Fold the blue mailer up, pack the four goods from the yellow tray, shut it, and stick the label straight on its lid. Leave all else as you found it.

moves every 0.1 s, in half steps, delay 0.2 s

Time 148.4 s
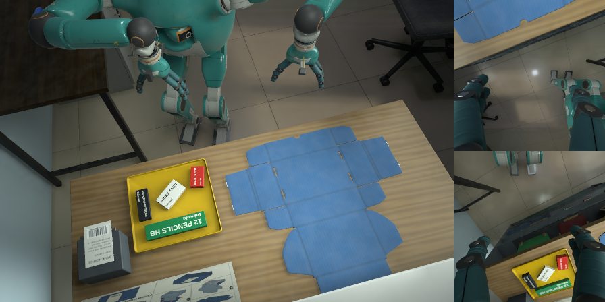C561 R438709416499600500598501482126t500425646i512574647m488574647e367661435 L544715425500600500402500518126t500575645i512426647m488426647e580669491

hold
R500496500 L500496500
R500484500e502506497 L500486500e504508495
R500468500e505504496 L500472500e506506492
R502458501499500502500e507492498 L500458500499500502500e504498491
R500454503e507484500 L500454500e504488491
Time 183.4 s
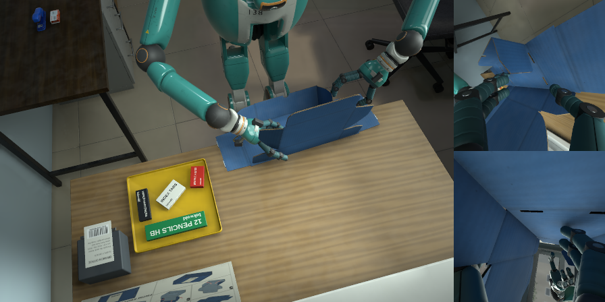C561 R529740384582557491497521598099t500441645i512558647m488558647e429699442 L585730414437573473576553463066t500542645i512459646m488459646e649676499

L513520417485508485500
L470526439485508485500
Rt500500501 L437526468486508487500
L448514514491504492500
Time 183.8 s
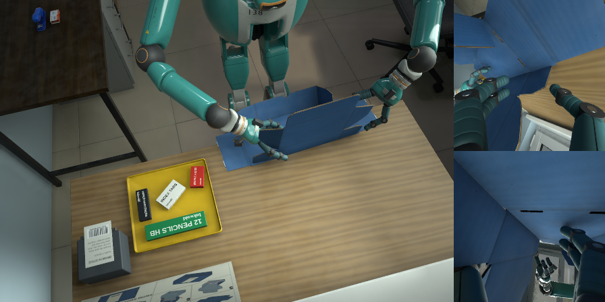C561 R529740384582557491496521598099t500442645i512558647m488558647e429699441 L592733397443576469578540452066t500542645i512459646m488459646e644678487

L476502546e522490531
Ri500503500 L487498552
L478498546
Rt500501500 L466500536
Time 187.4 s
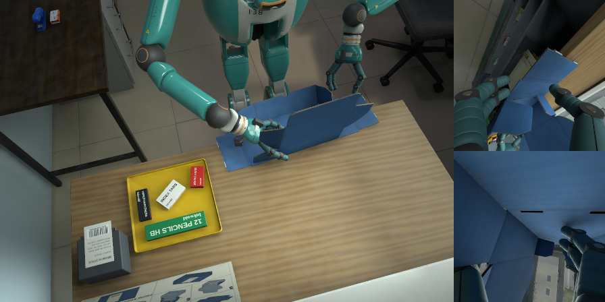C561 R529740384582557491496521598100t500441645i512558646m488558647e429699442 L589742438499577437568454443064t500541645i512460646m488460646e650684516

Ri500500502 L486566528460502467500e408584618
Rt500501501 L496578509459502463500e412562586
Ri500500501 L498576498457504462500e418550558
L502572492459506463500e429544528
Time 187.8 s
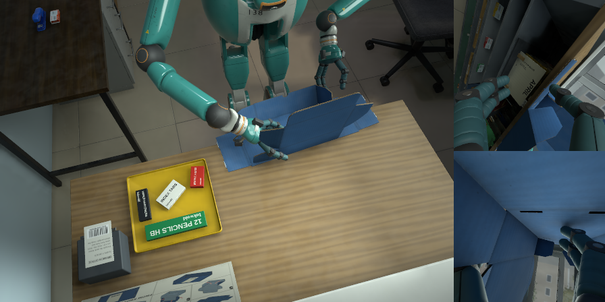C561 R529740384582557491496521598100t500441645i512558647m488558647e429700441 L584754447512554417554426460064t500541645i512460646m488460646e633708543

L503564486460506465500e446538497
L504540470474506478500e469528473
L506514450e487518463
Rt500501500 L510500443e498512461
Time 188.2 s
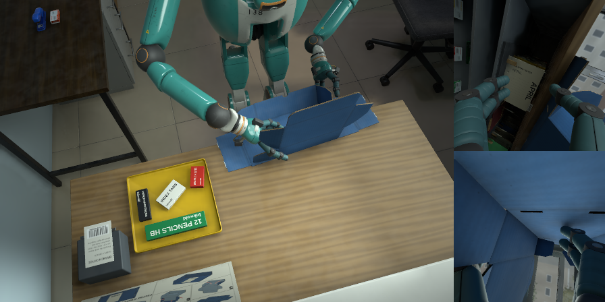C561 R529740384582557491496521598100t500441646i512558647m488558647e429699441 L584768445518523404531406484064t500541645i512460646m488460646e617718550

L511492449e505506466
Ri500499500 L516476471510502500500
L515456495522508503500
L511450508525512505500
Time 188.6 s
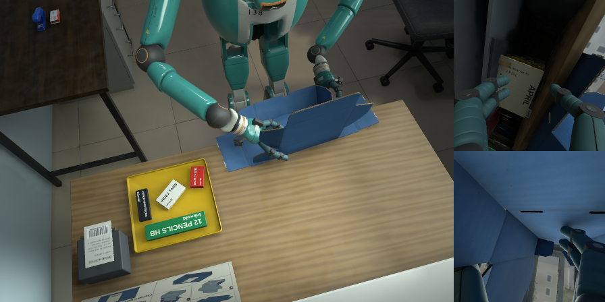C561 R529740384582557491496520598100t500441646i512558647m488558647e429699441 L586767434518522404530406484064t500541645i512460646m488460646e616721542

Rt500502500 L505448507523516505500
L499448504522518505500
L498450502521518506500
L492452500521518506500
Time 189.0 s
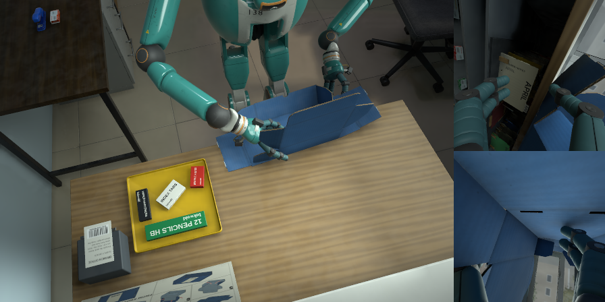C561 R529741384582557491497521598100t500441645i512558646m488558647e429700442 L588757436508539408530411464064t500541645i512460646m488460646e628712542

L486454497521516508500
L480458496520516510500
L477460493520516510500t500502500
R497522505493504503500i500499501 L475460491520514510500
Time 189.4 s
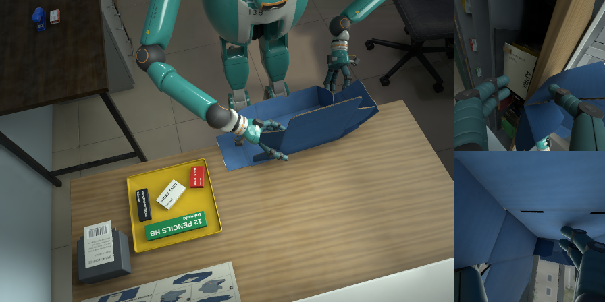C561 R529741384582557490497521598101t500440645i512558646m488558647e429700442 L585747436494553416529420447063t500540645i512460646m488460646e641700534

R496522507491506502500t500503501 L474462488520514510500t500503500
R494522507489508502500 L475468491518516510500
R494520507489508502500 L479474492518516510500
R494520507489510502500 L481476492518516510500
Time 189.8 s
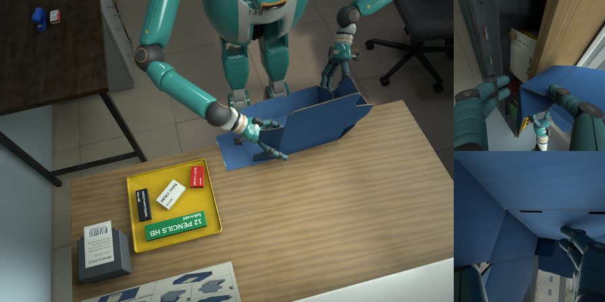C561 R529740384582556487500522598099t500442646i512557646m488558647e428700442 L579739435481564426528431433064t500541645i512460646m488460646e649689523

R494520507487510501500 L481476492516516512500
Rt500501500i500501501 L473482490507506514500
Rt500499500 L466488487498494518500
R498522502i500502501 L477492483492494511500t500501501
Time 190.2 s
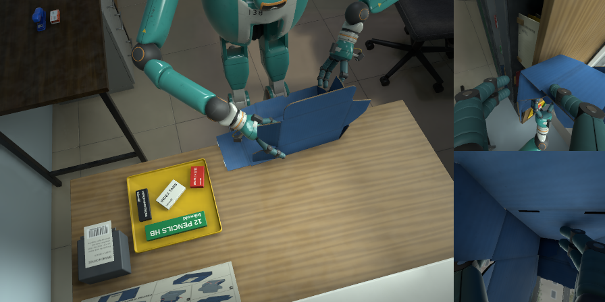C561 R528740385581555481505526597098t500442646i512556646m488558647e425700444 L575734433468570436525442423065t500542645i512460646m488460646e653678513

L496494479488502499500
Ri500503501 L505496477485506495500
L507496475485506493500t500499500
Ri500503501 L507494475485506493500i500502500m500502500
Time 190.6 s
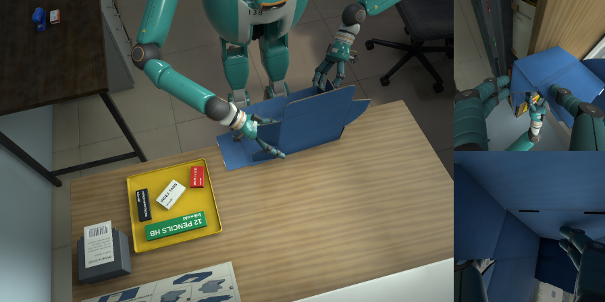C561 R528740385581555481505526597099t500441646i512556647m488558647e425700445 L571732430466564431529438427066t500543646i512460646m488460646e651682512

Ri500504501 L507494475485508495500t500495499i500505500m500505500
L507496477485508495500t500493499i500506500m500507500
L507496477487506493500t500495499i500504500m500505500
R500522502493502503500i500505500 L503498484491504494500t500496500i500504500m500506500
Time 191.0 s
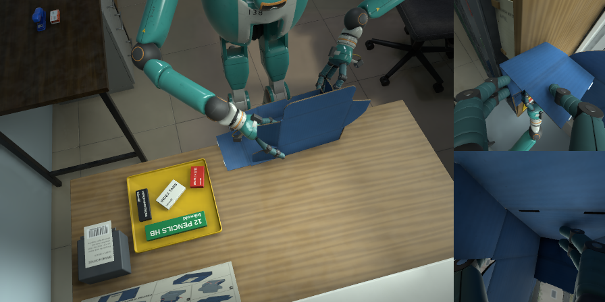C561 R528740385581555481505526597099t500441646i512556647m488558647e425700445 L572730425464558426523429433061t500540646i512462646m488461646e650682512

L502500492
Rt500500499i500506499
Lt500501500m500504500
hold
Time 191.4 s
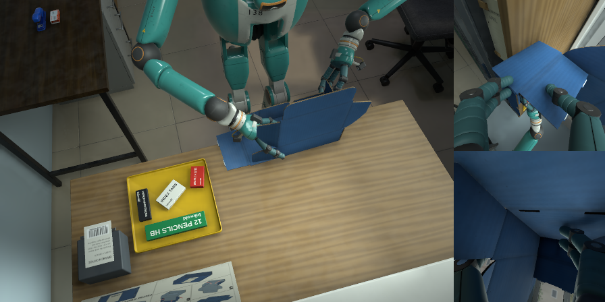C561 R528740385581555480506526596099t500441646i512557647m488558647e425701445 L573729422464555424519425437054t500535645i512467647m488462647e650683512

R499522504i500506499 Li500499500
hold
Ri500507499 L499500496500502498500t500501500m500503500
Rt500501501 L493502492504508489500
L490502490508516479500t500502500
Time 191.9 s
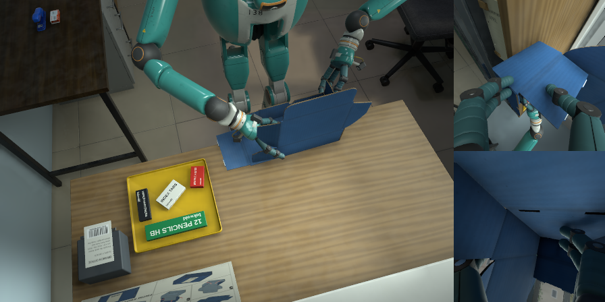C561 R528740385581555480506526596100t500440645i512557647m488558647e425701445 L573729422464555424519425437054t500536645i512467647m488463647e650683512

L488504489511520476500
Ri500508500 L488506489512520474500
L488506489514518474500e492474443
L488506489515516477500e487476444
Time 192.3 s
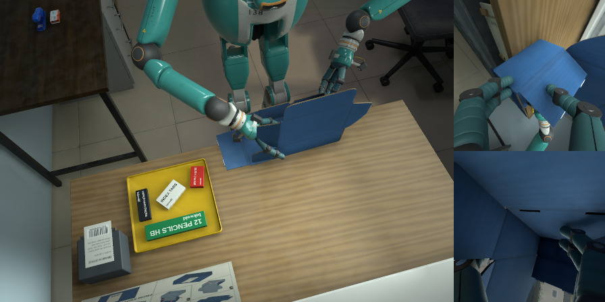C561 R528740384581554480506526596100t500440645i512557646m488558647e425701445 L572730421465563431503427432054t500536645i512466647m488463647e651676504

Ri500508499 L488508491515516477500
L489508492517514477500
L490508490520508482500
Rt500502501i500509499 L492508488523504487500
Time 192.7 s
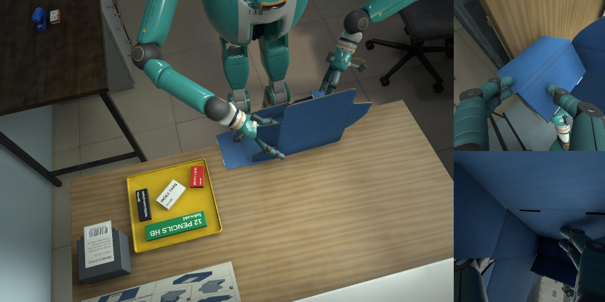C561 R528740384581554480506526596100t500440645i512557647m488558647e425701445 L570731420470577443480437425056t500537645i512466647m488464647e648669489

L494510489525500487500
L494510489525500487500
Rt500502500 L494512491528502485500
L494512491528504483500
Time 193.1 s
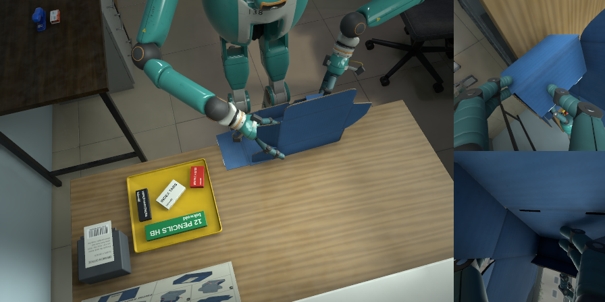C561 R528740384581554480507526596100t500440646i512557647m488558647e425701445 L569731418477587456473451417056t500537645i512466646m488463647e644665481

L494512491528504483500
L494514491528504485500
Ri500509498 L496516491528502485500
Rt500501500i500510498 L495516493526500485500
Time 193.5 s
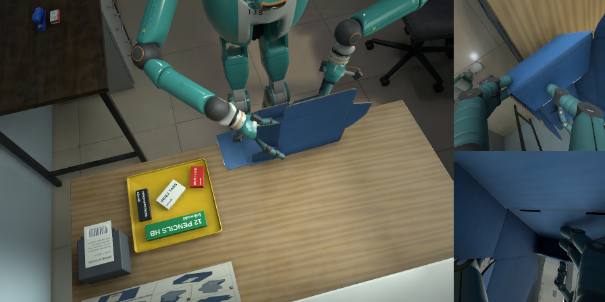C561 R528740384582554480507526596099t500441646i512557647m488558647e425701445 L568733417487596475467472410056t500537645i512465646m488463647e637662470

L497518493525500487500
L497518495523500488500
L498516498514498493500
L500514498
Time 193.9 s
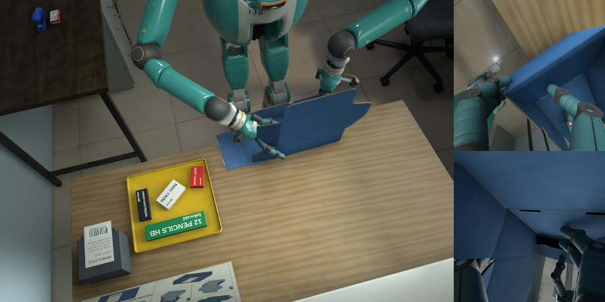C561 R528740384582554480507526596099t500441645i512558646m488558647e425701445 L567735416497600494464493407057t500538645i512464646m488463647e629662461

L500514500502498500500
L500514500
L500510500500498500500
hold
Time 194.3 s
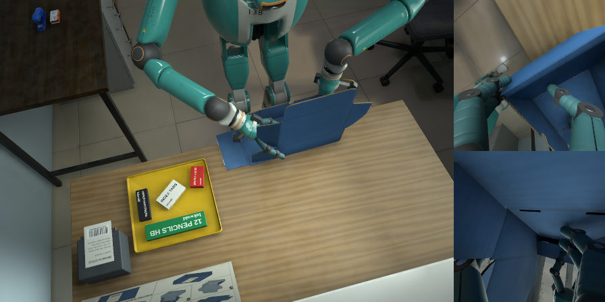C561 R528740384582554480507526596099t500441645i512557646m488558647e425701445 L567737416500600500465500406058t500538645i512464647m488463647e625662459

Ri500511499
Rt500501500
Rt500501500 L502508502
Rt500499500 L505512513500502500500
Rt500499500 L507516524500506500500
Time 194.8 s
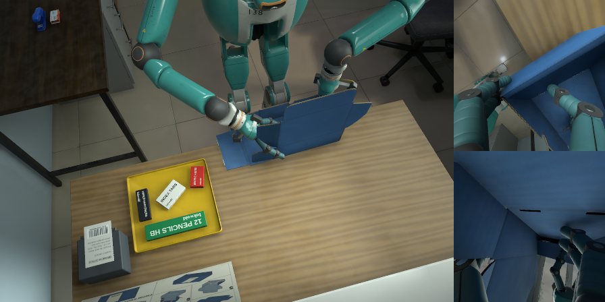C561 R528740384582554480507526596099t500442645i512558647m488558647e425701445 L567737416500600499465500406058t500538645i512464647m488463647e626662459

Ri500511498 L509518533500506498500
L510514531498508498500t500501500i500495500m500495500
L511510515495518497500
L512506501491528494500t500501501i500495500
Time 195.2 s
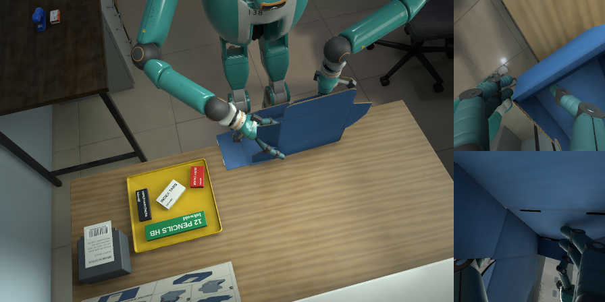C561 R528740384582554480507526596100t500441645i512558647m488558647e425701445 L568739421501600498461499408058t500540645i512465647m488465647e628663461

Rt500501500 L511504494489532492500
L512502492489534492500
L512502490489534494500t500498500
L510502490489532494500
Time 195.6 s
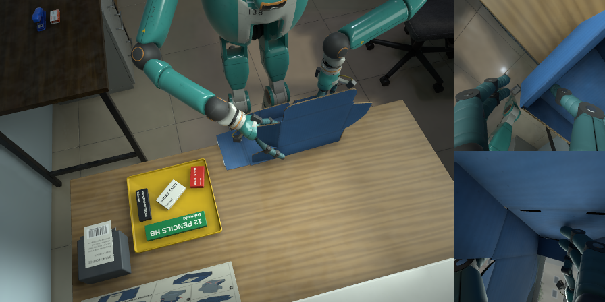C561 R528740384582554480507526596100t500441645i512558647m488558647e425701445 L570740422504599491442495419065t500543646i512461647m488461647e630662463

L510502490489532494500
L509502488488530491500t500500499i500505500m500505500
L506502481482524488500
Ri500512498 L503502474476518487500i500505500m500505500
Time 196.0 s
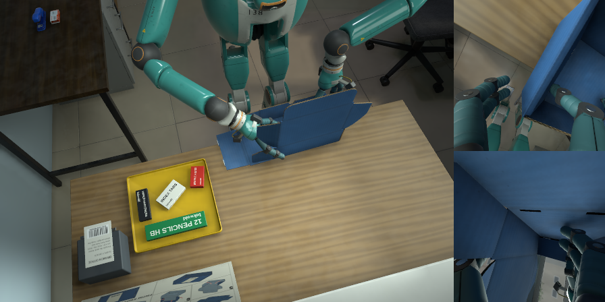C561 R528740384582554480507526596100t500441645i512558647m488558647e425701445 L572740419505598481423492437065t500542646i512460647m488460647e631661464

L501504474474516486500i500505500m500505500
L500504471472516486500i500505500m500505500
L500502471472516486500t500496501i500502500m500502500
L502500472473516484500t500493500i500503499m500503499
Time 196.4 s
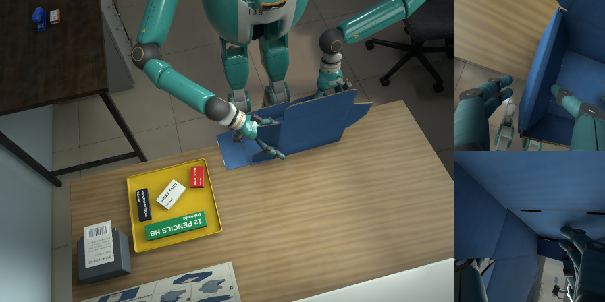C561 R528740384582554480507526596100t500441645i512558647m488558647e425701445 L573740413511592463414491450060t500544645i512466647m488466647e631661463

L507500469472514480500t500492500i500503499m500504499
L511498466470512477500t500493499i500504499m500504499
L512496464468510475500t500494500i500504500m500504500
L514496462467510473500t500494500i500504500m500504500
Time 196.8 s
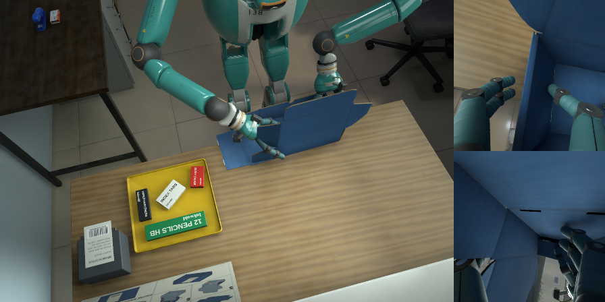C561 R528740384582554480507526596100t500441645i512558647m488558647e425701445 L574739406517580442407493463051t500538645i512470646m488470646e629663462

Rt500500501 L514498462467512473500i500504500
L513498466470510477500t500495500i500504500m500504500
L508500479482506486500t500495500
Lt500495499i500503500m500504500
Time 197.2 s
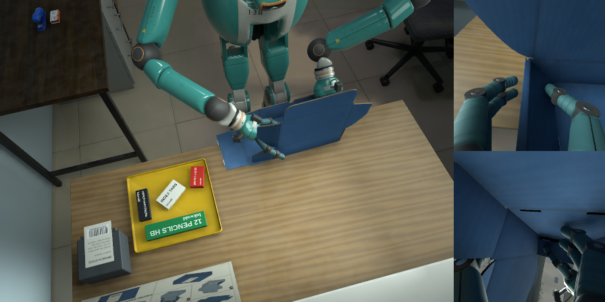C561 R528740384582554480507526596100t500440646i512558647m488558647e425701445 L577738398525559423404504472043t500534645i512474646m488474646e625667460

Lt500494499i500503500
Rt500502500 Lt500493499i500504500m500504500
Lt500492499i500504499m500504499
L505502497t500496501i500495501m500495501
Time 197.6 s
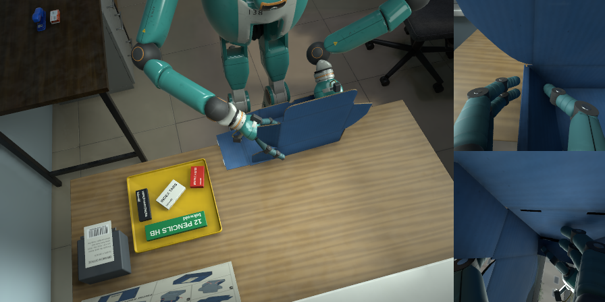C561 R528740384582554479507526596101t500440646i512558647m488558647e425701445 L577737396526554420404507474037t500532645i512478646m488478646e624668459

L507500497502502500500t500501501i500503501m500503501
L507500497
Ri500511498 Li500504500
Li500505500m500506500
